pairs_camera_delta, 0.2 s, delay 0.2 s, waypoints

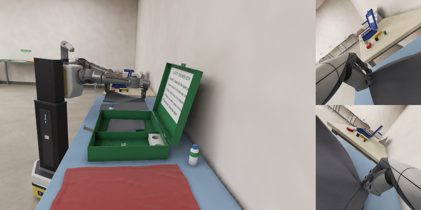R -179 -91 2203, -11 91 39, -18 -41 90, 0, tips 17 43 134, 26 55 136, 5 54 137, -11 51 131. L -593 -162 2218, -11 92 38, 21 40 -89, 0, tips 18 -46 132, 27 -59 137, 2 -53 134, -11 -50 131. Base. Camera 557, 8 -96 -26

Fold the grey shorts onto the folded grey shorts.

R: position x=+0 y=-15 z=-10 rotation rx=+3.3 ry=+0.0 rz=+0.9 thumb thumb_x=+6 thumb_y=+43 thumb_z=-25 index index_x=-7 index_y=-26 index_z=-14 middle middle_x=+0 middle_y=-16 middle_z=-9 ring ring_x=+0 ring_y=+1 ring_z=+0 | L: position x=+1 y=-30 z=-20 rotation rx=+2.3 ry=+0.1 rz=+0.4 thumb thumb_x=+5 thumb_y=-37 thumb_z=-21 index index_x=-8 index_y=+29 index_z=-15 middle middle_x=+3 middle_y=+11 middle_z=-6 ring ring_x=+0 ring_y=-2 ring_z=+1 | base forward=+0 left=+0 turn_left=+0.0
